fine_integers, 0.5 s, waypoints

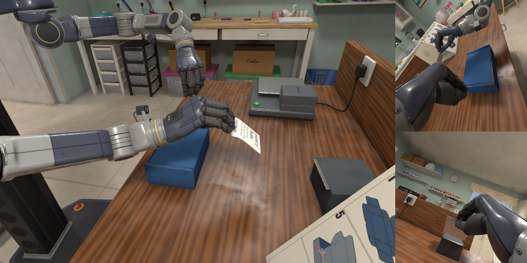R 670 -111 186, 86 28 -43, 45 -4 89, 0, tips 15 42 125, 21 54 125, 4 55 125, -13 53 121, -27 52 109. L 553 118 159, 5 -16 -99, -28 95 -17, 0, tips 13 -40 124, 20 -48 125, 4 -50 125, -13 -51 122, -26 -52 107. Base. Camera 650 -561 448, -9 84 -54, 100 7 -4
66983,-11059,18645,14923,17094,12352,0,1528,4236,12453,2089,5386,12529,384,5457,12477,-1271,5280,12141,-2749,5226,10901,55288,11769,15852,-4386,30765,-2643,0,1348,-3958,12438,2049,-4821,12493,445,-4995,12490,-1266,-5091,12162,-2573,-5218,10707,0,0,0

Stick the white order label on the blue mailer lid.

58503,-6740,17901,15077,16904,12252,0,1691,4925,12242,2109,4941,12323,401,5210,12362,-1215,5345,12153,-2799,5169,10884,58232,7078,13714,-4257,30792,-2688,32,1490,-4431,12272,2067,-4379,12300,366,-4899,12421,-1272,-5122,12165,-2504,-5273,10743,-2,-1,1
